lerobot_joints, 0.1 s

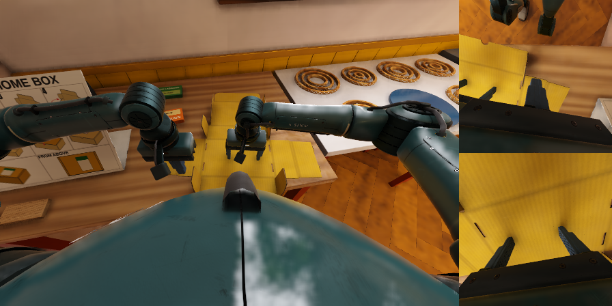R joints 73 20 -92 98 -112 83 -101, 428 -28 16, 9 0 -100, -1 100 0, 90. L joints 70 49 -78 133 79 -93 83, 319 145 100, 1 -6 -100, -3 100 -6, 0. Torso joints 373. Base. Head 3 55. Camera 100 4 490, 58 3 -81, 5 -100 0
{"right_j1.pos": 72.8, "right_j2.pos": 20.2, "right_j3.pos": -92.4, "right_j4.pos": 97.7, "right_j5.pos": -112.1, "right_j6.pos": 82.9, "right_j7.pos": -101.2, "right_grip.pos": 82, "left_j1.pos": 70.4, "left_j2.pos": 49.1, "left_j3.pos": -78.2, "left_j4.pos": 132.7, "left_j5.pos": 78.8, "left_j6.pos": -92.7, "left_j7.pos": 83.5, "left_grip.pos": 0, "t1.pos": 372.7, "forward.pos": 0.0, "left.pos": 0.0, "turn_left.pos": 0.0, "pan.pos": 2.9, "tilt.pos": 54.6}

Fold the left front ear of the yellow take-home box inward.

{"right_j1.pos": 71.9, "right_j2.pos": 20.6, "right_j3.pos": -93.2, "right_j4.pos": 97.1, "right_j5.pos": -113.2, "right_j6.pos": 81.6, "right_j7.pos": -102.3, "right_grip.pos": 82, "left_j1.pos": 70.7, "left_j2.pos": 49.1, "left_j3.pos": -78.4, "left_j4.pos": 132.5, "left_j5.pos": 80.1, "left_j6.pos": -93.2, "left_j7.pos": 79.4, "left_grip.pos": 0, "t1.pos": 372.0, "forward.pos": -0.1, "left.pos": 0.0, "turn_left.pos": 0.0, "pan.pos": 2.9, "tilt.pos": 54.6}
